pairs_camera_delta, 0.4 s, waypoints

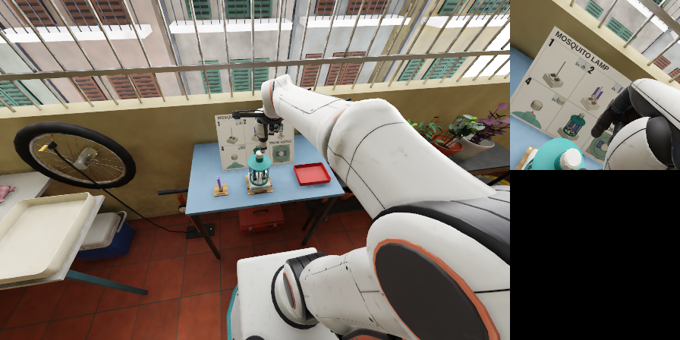R 28 -112 705, 0 66 75, -8 -75 66, 31, tips 22 30 177, 22 104 178, 9 62 105, -14 57 94, -30 55 85. Base. Head -9 49. Camera 1615, 0 -66 -75

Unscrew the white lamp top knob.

position x=-7 y=+5 z=+3 rotation rx=+0.0 ry=+15.7 rz=+17.5 grip=-4 thumb thumb_x=+0 thumb_y=+4 thumb_z=+0 index index_x=+0 index_y=-4 index_z=+0 middle middle_x=+0 middle_y=+0 middle_z=+1 ring ring_x=-1 ring_y=+0 ring_z=+0 little little_x=+0 little_y=+0 little_z=+0 | base forward=+0 left=+0 turn_left=+0.0 | head pan=-0.1 tilt=+0.0
